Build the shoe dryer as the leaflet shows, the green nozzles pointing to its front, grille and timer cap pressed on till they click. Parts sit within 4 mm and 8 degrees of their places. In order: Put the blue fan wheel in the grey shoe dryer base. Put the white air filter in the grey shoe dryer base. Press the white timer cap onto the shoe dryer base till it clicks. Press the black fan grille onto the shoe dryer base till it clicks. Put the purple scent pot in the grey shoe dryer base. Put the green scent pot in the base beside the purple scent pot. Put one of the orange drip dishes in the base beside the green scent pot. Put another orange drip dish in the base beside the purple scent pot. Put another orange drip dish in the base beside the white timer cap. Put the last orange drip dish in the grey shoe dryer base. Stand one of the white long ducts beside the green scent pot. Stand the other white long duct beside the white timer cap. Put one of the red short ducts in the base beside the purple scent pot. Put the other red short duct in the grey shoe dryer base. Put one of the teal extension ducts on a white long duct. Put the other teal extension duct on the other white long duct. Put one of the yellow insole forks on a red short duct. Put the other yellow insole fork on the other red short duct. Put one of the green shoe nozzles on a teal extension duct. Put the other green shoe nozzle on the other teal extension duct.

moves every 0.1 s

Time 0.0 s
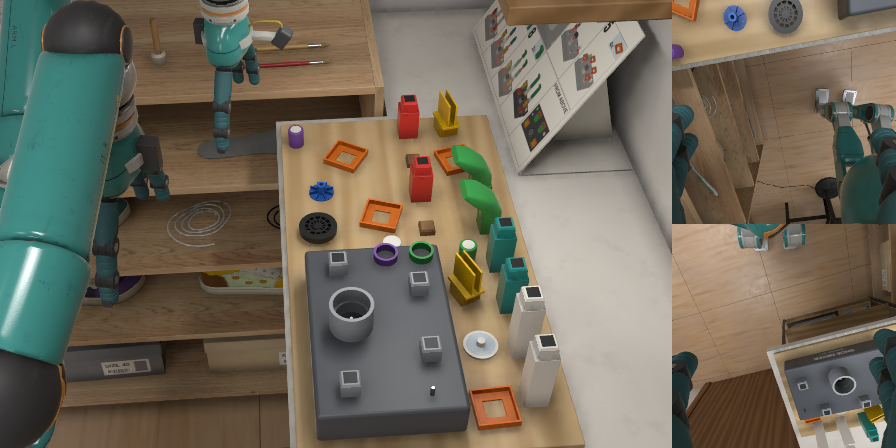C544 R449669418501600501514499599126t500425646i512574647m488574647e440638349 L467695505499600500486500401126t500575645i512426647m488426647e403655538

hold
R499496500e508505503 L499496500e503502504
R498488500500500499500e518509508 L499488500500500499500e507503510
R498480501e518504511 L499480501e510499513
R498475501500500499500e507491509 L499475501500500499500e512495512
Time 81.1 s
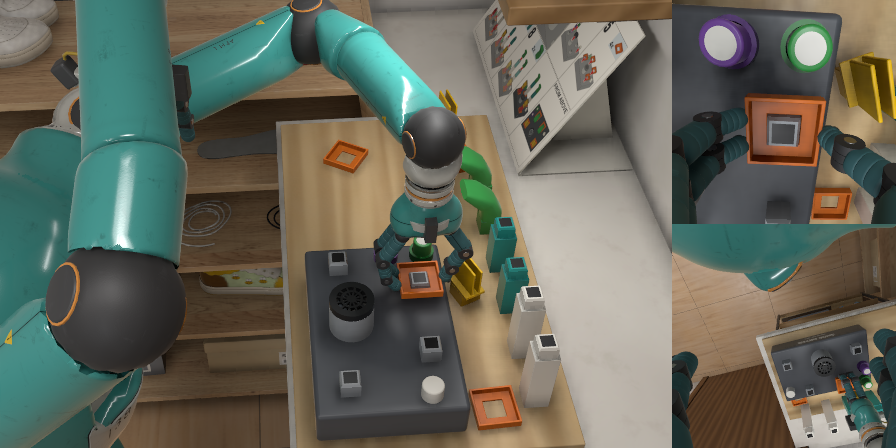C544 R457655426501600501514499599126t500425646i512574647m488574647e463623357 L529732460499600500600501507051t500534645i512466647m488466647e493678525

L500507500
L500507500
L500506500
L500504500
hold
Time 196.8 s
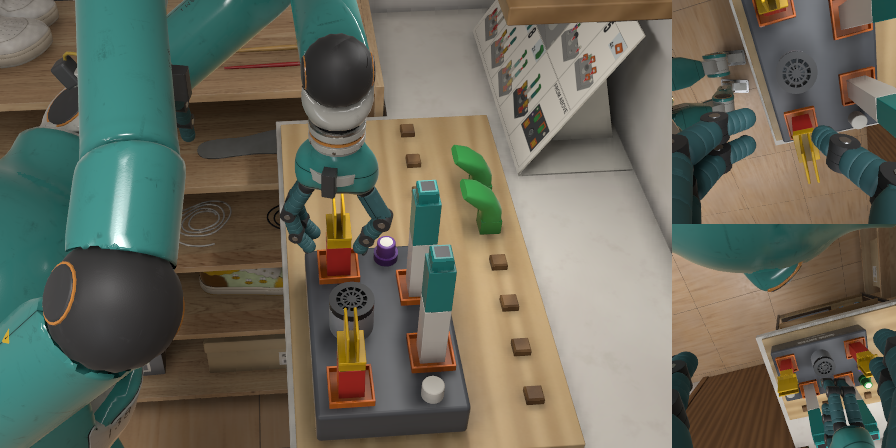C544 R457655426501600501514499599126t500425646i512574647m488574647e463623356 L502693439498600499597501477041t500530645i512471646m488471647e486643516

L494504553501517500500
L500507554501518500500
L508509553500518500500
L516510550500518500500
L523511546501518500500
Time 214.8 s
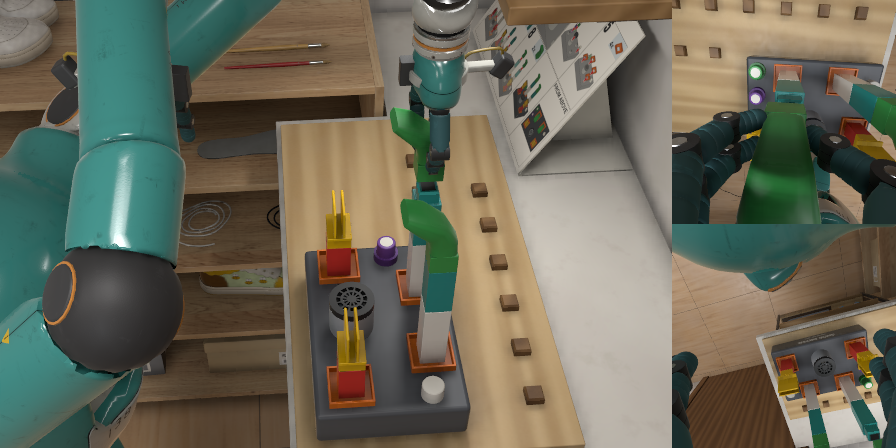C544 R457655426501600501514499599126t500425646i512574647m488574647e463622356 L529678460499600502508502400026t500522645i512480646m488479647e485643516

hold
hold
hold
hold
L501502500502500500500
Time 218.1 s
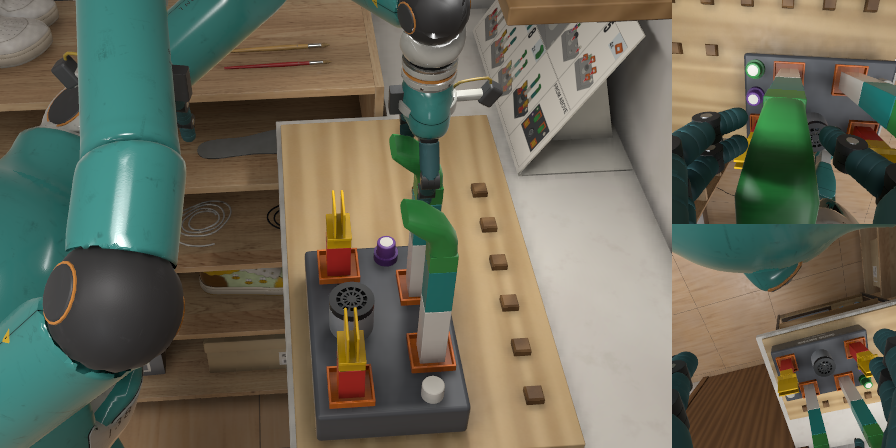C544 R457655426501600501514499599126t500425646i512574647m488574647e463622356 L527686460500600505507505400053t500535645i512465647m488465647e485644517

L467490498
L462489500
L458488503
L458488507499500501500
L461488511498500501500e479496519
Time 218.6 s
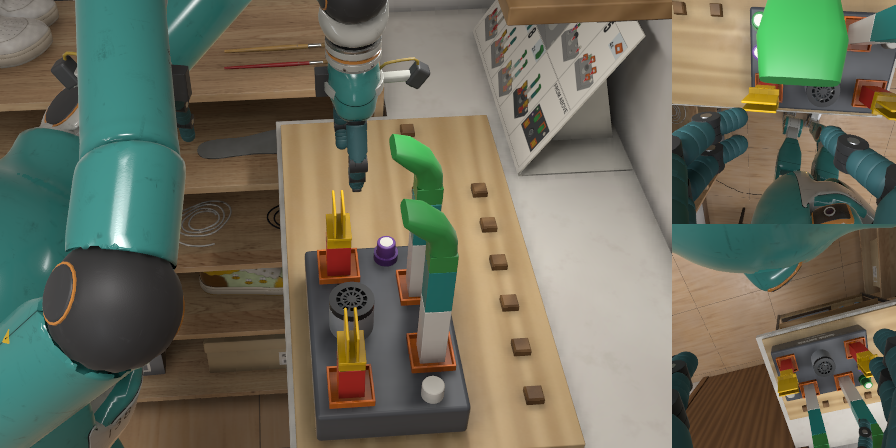C544 R457655426501600501514499599126t500425646i512574647m488574647e463623356 L505679461501600505507505400054t500536645i512465647m488465647e477641525

L467490512498500501500
L472493510498500501500
L479498507
L486501505
L492502503
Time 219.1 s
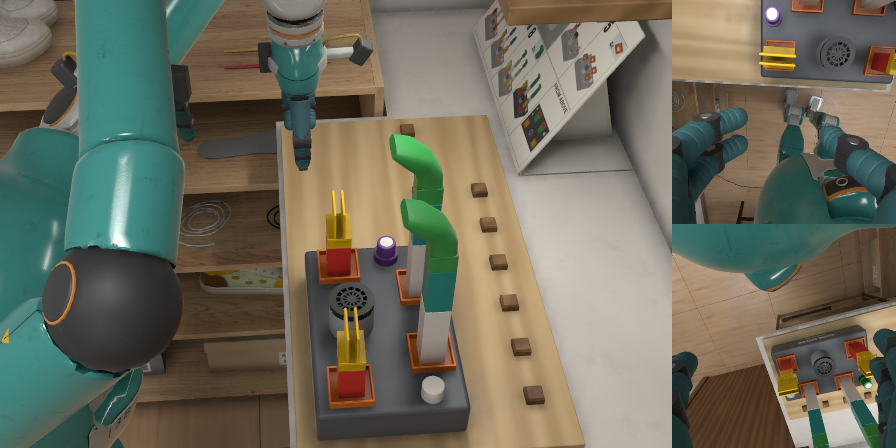C544 R457655426501600501514499599126t500425646i512574647m488574647e463623356 L491676465500600502507502400054t500536645i512465647m488465647e470641532

hold
hold
hold
hold
hold
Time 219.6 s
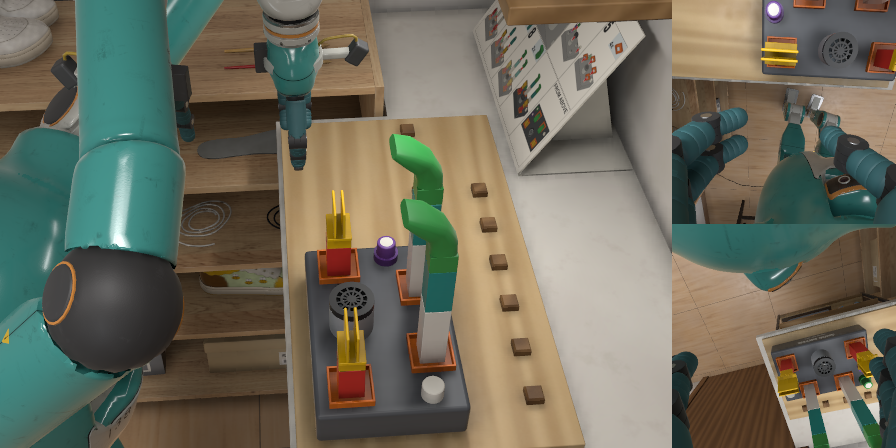C544 R457655426501600501514499599126t500425646i512574647m488574647e463622356 L490676466500600502507502400054t500536645i512465647m488465647e469641533

hold
hold
hold
hold
hold
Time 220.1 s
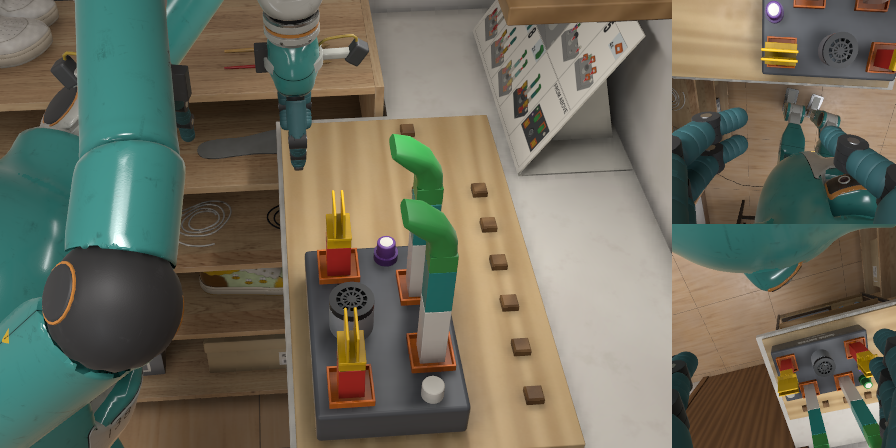C544 R457655426501600501514499599126t500425646i512574647m488574647e463622356 L490676466500600502507502400054t500536645i512465647m488465647e469641533

done
